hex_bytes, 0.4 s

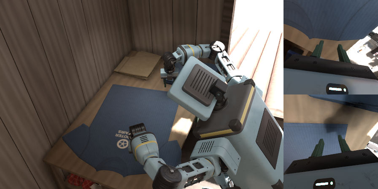R 80 1307 1521, 0 100 1, 100 0 -4, 46. L -102 1295 946, 0 100 0, 100 0 -3, 46. Base. Camera 1402, -5 67 74, 100 8 0

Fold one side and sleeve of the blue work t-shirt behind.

8846F697C7F1801A549457FC75C9AD80A7F3A4094E800800800
